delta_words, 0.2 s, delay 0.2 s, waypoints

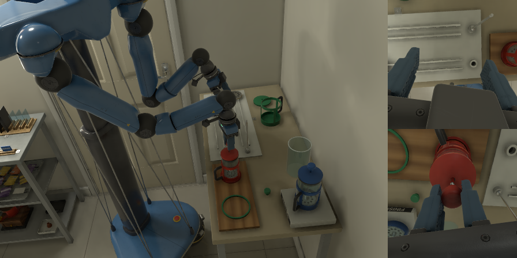R 34 934 1019, 0 100 0, -28 0 96, 26. L 41 854 1255, 42 91 -5, -20 3 -98, 88. Base. Camera 1136, -8 63 77, 99 12 0

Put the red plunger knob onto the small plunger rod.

R down 11 near 1 tipaway 0 close 26 L right 0 tipaway 0 B500500500
